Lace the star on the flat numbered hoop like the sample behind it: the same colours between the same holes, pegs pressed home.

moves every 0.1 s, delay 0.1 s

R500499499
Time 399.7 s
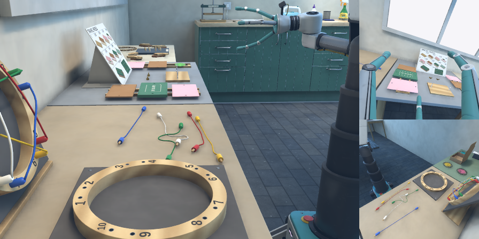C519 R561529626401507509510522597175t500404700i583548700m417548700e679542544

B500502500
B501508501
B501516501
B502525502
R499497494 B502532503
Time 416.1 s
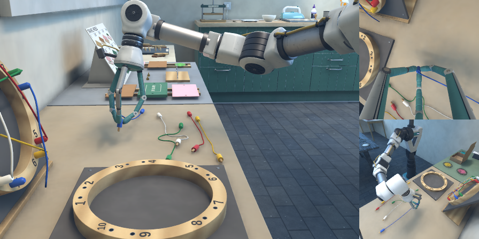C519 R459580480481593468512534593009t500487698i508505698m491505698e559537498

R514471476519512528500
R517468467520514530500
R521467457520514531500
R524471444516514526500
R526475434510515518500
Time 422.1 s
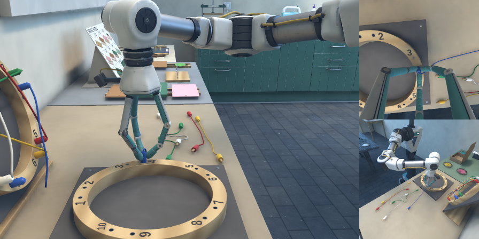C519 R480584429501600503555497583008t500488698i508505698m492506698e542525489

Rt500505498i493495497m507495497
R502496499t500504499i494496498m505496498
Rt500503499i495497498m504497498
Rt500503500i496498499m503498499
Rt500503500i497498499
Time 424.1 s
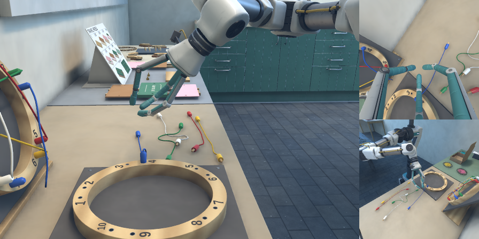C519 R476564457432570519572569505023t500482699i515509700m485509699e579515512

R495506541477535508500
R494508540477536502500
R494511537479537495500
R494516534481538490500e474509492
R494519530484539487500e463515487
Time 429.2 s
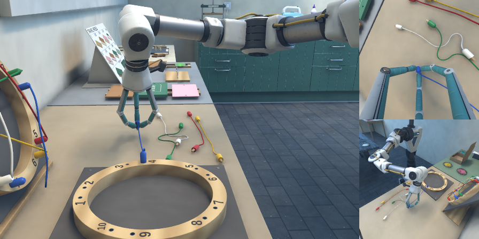C519 R469588493493591541515542411012t500485699i510505698m490506698e556526499

hold
Ri497499499m502498499
Rt500502499
hold
hold
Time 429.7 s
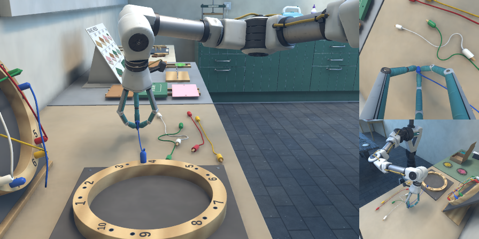C519 R469588493493591542515542411011t500486699i509506699m490505699e556526499

R501487497500499500500t500503499i496497498m505498498
R503475494500496502500t500508498i491494497m510495497
R505457490499486505500t500509497i489493495m512494495
R509446486499476509500t500509497
R511440483500469511500t500509497i488493495m512493495
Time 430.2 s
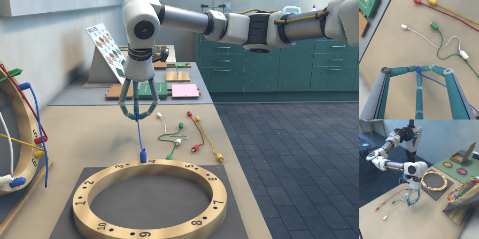C519 R469578490485591540523542412009t500487698i508505698m492505698e558524501

R513439479501467512500t500511496i486492494m513491494
R513440474503467512500t500512496i484491493m515490493
R514442470506468512500t500513496i483490493m516490493
R516445464508469511500
R518449460510469510500
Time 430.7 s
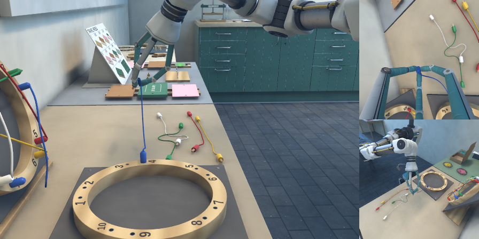C519 R473549477449581527556555438008t500487698i508505698m492505698e577512511

R520454454512470509500
R521459450514471508500
R523466444516472505500e496492499
R524473441517473503500e485495495
R525480438518474500500
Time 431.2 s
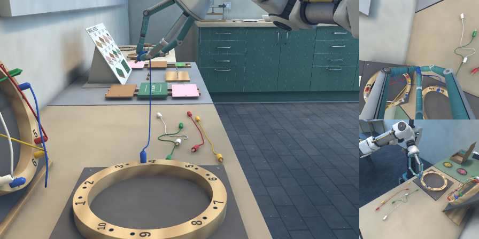C519 R480532457432571517567570477008t500487698i508505698m492505698e580509512

R527487437518475498500
R527492436518475495500
R528497436519475493500e446497473
R528503438519475490500e448485470
R528508439519475487500e452472468
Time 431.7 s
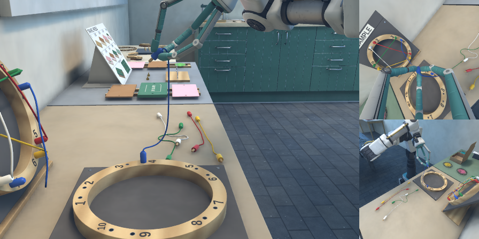C519 R493528425431572509571564529008t500487698i508505698m492505698e554507500

R527513441518475485500e459463467
R527518443517475482500e464461466
R525524447515474480500e472464468
R523529451513474478500e476472469
R519535456511473477500e478488471
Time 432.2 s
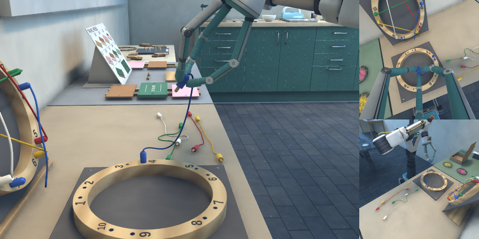C519 R504537402448585506565536567008t500487698i508505698m492505698e538492486

R516540461510473476500
R513546467508472476500
R510550472506472475500
R507551479504473476500
R505549484502475477500
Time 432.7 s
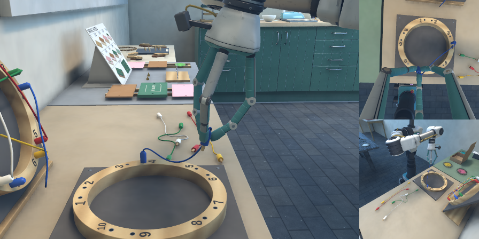C519 R513560386485599504534502594008t500487698i508505698m492505698e526498471

R504542490500481483500
R504534494499487488500
R505524498499493494500
R504516500500497498500
R503508500
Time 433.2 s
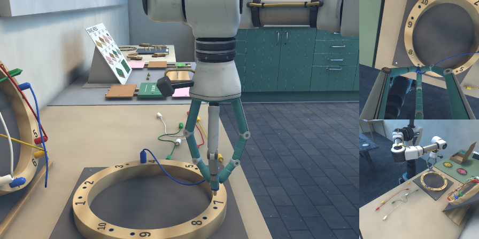C519 R515575383503600502515497599008t500487698i508505698m492505698e524508469

R502503499
hold
hold
hold
hold
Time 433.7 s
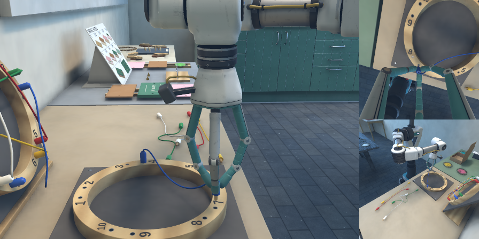C519 R516576383502600502515497599008t500487698i508505698m492505698e524509469

hold
hold
R502502499501500501500
R502505499
R502508499502500502500
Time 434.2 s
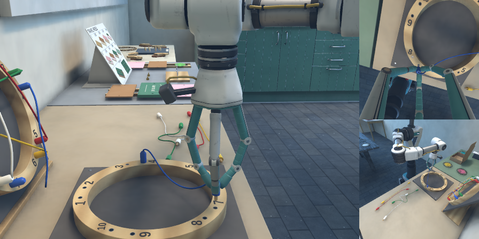C519 R516577383502600503515497599008t500487698i508505698m492505698e524509469

R501508500
R501506500
R501504499
R501504499
R501505499
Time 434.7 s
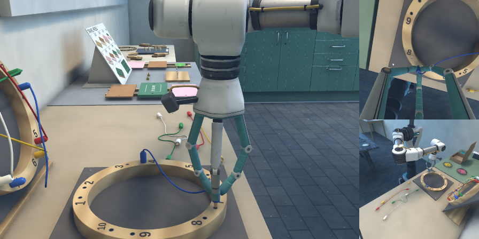C519 R516580384500600504515496599008t500487698i508505698m492505698e524510468

R501506500
R501506500
R501505500
hold
hold
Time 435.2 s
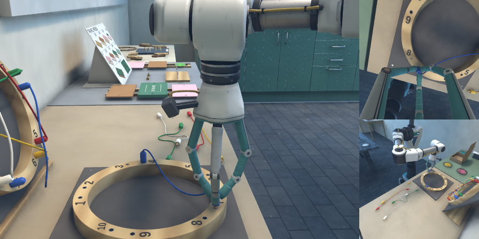C519 R516582384500600504515496599008t500487698i508505698m492505698e524511468

R501502499
hold
Rt500517494i480488491m521488491
R501503499t500526489i469481483m532481483
R501504500t500528488i466480481m534480481
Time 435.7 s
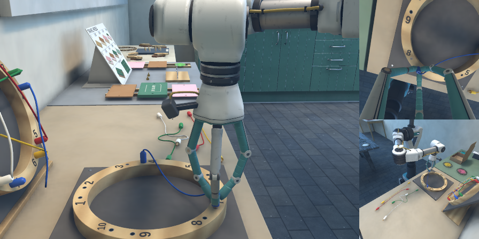C519 R516582384500600504515496599008t500488698i508505698m492505698e524512468

R501505500m533479481
R502507500m532477481
R502508500
R502509500e501501501
hold
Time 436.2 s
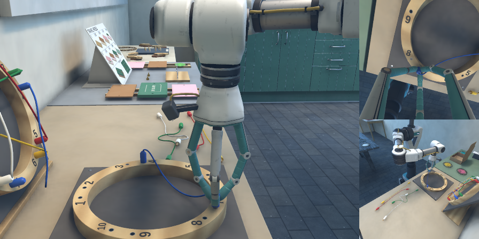C519 R516583384500600504515496599007t500489697i507506698m494507698e524512469

Rt500526489i467478481m531475481
Ri471476482m527474482
hold
Rm526473482
R501505500
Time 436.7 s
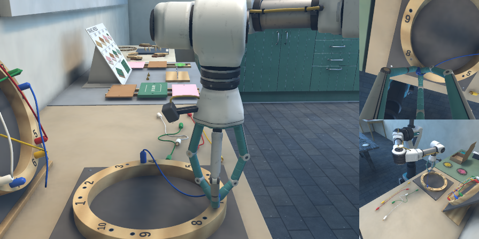C519 R516584384500600504515496599006t500488697i504506697m496508697e524511469

R501504500t500521492i478482488m521482488
R502502499t500507498i492494497m507493497
R502498498t500499500i500501500m500501500
R502492497499500500500
R502487497498500500500t500501500
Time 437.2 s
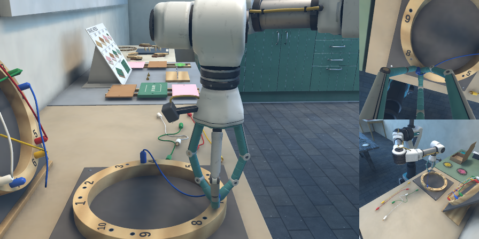C519 R516583383500600504515496599011t500485698i506508698m495509698e524511469

R502483498497500500500i499499500
R501483499497500500500
R501487500i498498499m501498499
Rt500499500i504501500m496500500
Rt500499501i506501501m494500501
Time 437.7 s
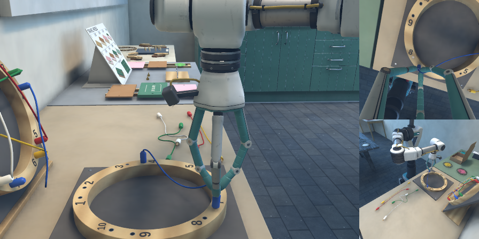C519 R516578383500600500515500599009t500487698i506507698m494508697e525509471

Rt500499502i502498502m497497502
Rt500501502
Rt500504501i497497501
Rt500506500i495497500m504498500
Rt500506499i495497499m504498500
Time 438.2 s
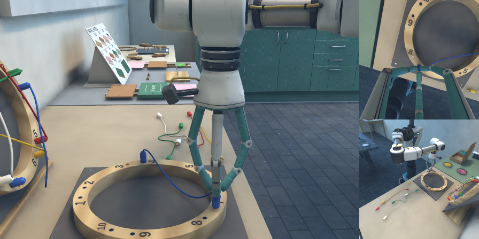C519 R516578383500600500515500599008t500488700i508505700m491505699e525509471

Rt500506499i495497499m504498500
R501500499t500505500i495497500m504498500
R501501499t500505500m504497500
R501503499t500506500i495497500m505497500
R501506499t500507499i494496498m506496499
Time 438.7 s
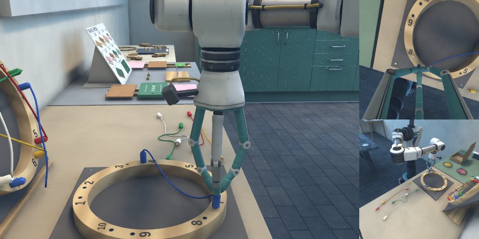C519 R516578383500600500515500599000t500494700i504503701m495504701e525509471

R501508499t500503499i496497498m503497499
R501509500t500507497i490493495m509494496
R500510501500500500500t500508497i489492495m510493495
R500510501
hold
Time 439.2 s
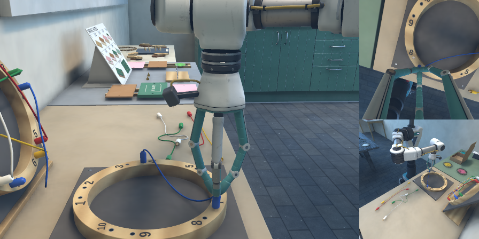C519 R516579383500600500515501599000t500495700i504504701m495504701e525510471

hold
hold
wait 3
R502502499m509493496
R502499499t500507498i490492496
Rt500503499i495495497m504496498
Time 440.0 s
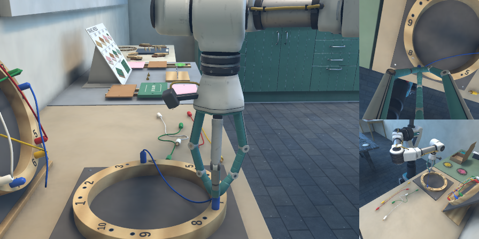C519 R516579383500600500515500599000t500495700i504504701m495504700e526510471

R502499499t500495499i504500498m496501498
Rt500490500i509504499m491504499
Rt500489500i509504499
hold
Rt500498500
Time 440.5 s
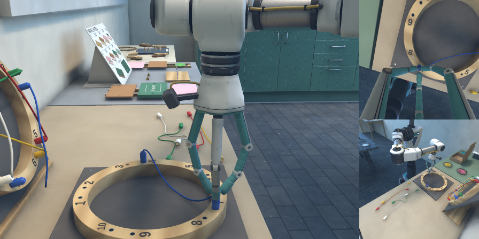C519 R516579383500600500515500599015t500486700i511507699m488507699e525510471

hold
R501500499
R501505499
R501510499
R501511499
R500508499
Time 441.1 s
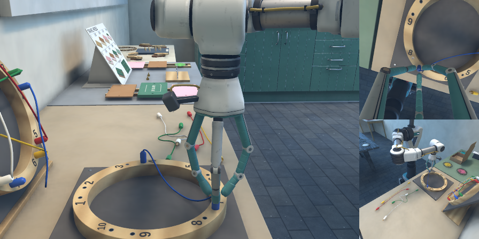C519 R516581383500600500515500599019t500484699i514508699m487508699e525511471

R500504499
R501502499
hold
Rt500503500i498499500m502499500
Rt500505500i496498500m503498500
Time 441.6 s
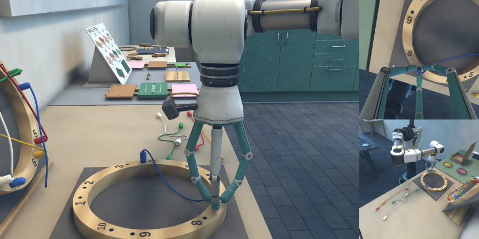C519 R516584383500600500515500599019t500484699i514508699m487508699e526512471

Rt500501500i499500500m501499500
Rt500503499i496498499m504497499
R501498499t500503499
R501496499m504498499
R501494499
hold
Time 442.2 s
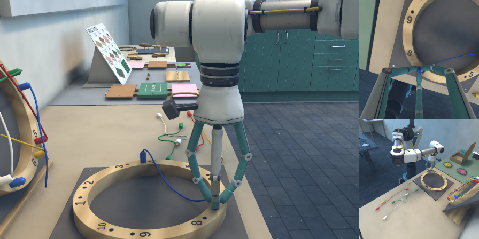C519 R516583383500600500515500599012t500488699i511506699m490506699e526512471

hold
hold
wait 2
R501488500t500501500i499499500m501499500
R502476503500500502500t500499500i500499500m500499500
R504461515500500508500i501501500m499501500
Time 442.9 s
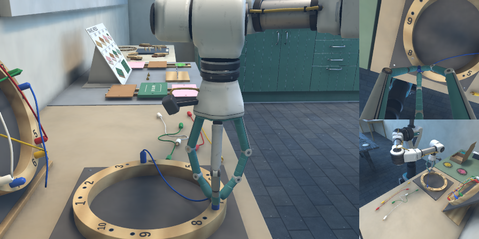C519 R516579383500600500515500599010t500488699i510506699m491505699e526510471

R506455530500500515500t500495500i505503500m494504500
R505461547500500522500t500495500
R503473558500500526500e556482562
R498486566498500525500e577494571
R493493569497499521500e595503573
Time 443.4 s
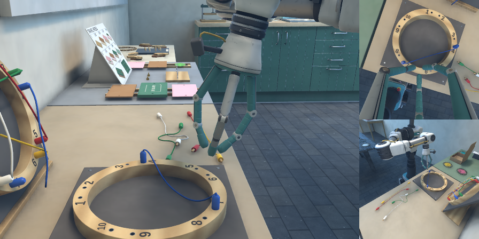C519 R515565401472596499514505599022t500482699i515508699m485509699e538502487

R488500570495499514500e610510568
R484504570493498508500
R479508569490498500500
R474512568488497494500
R468518565486496487500
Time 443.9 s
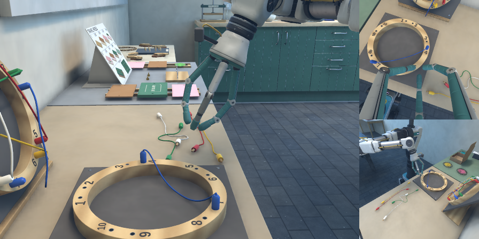C519 R507566432458590487510518598023t500482699i515509699m485509699e583505513

R465523560484495483500
R465529550484494480500
R468533539484494480500
R477533525488496484500
R487530514492498489500
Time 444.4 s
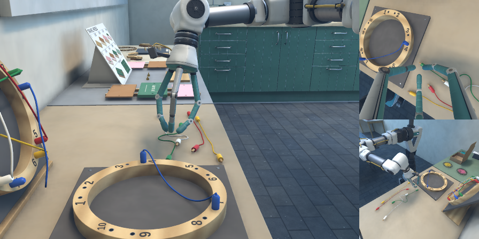C519 R495579454487592463511539591023t500482699i515509699m485509699e589508515

R496522504497499495500
R500515499
R502508497
hold
hold
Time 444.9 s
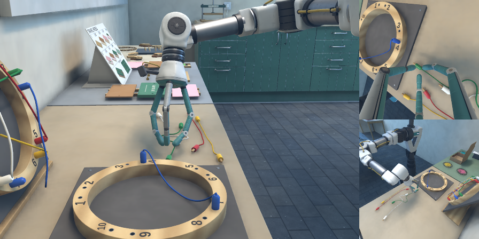C519 R493587456494591458513542590023t500482699i515509699m485509699e582511513

R501499499500500500500
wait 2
R502507495
R502515492
R502519491
R502515493
